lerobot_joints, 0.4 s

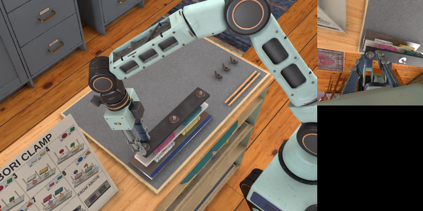R joints -7 41 36 91 -20 74 18, 414 241 153, -27 -15 -95, 50 -87 0, 38. Torso joints 310. Base. Camera -1 648 1064, 40 -47 -79, -75 -66 0
{"j1.pos": -7.0, "j2.pos": 40.5, "j3.pos": 36.0, "j4.pos": 90.7, "j5.pos": -20.2, "j6.pos": 74.5, "j7.pos": 18.4, "grip.pos": 28, "t1.pos": 310.2, "forward.pos": 0.0, "left.pos": 0.0, "turn_left.pos": 0.0}

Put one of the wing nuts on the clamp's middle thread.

{"j1.pos": -5.5, "j2.pos": 37.7, "j3.pos": 36.4, "j4.pos": 90.7, "j5.pos": -19.0, "j6.pos": 76.5, "j7.pos": 17.2, "grip.pos": 28, "t1.pos": 310.3, "forward.pos": 0.0, "left.pos": 0.1, "turn_left.pos": 0.0}
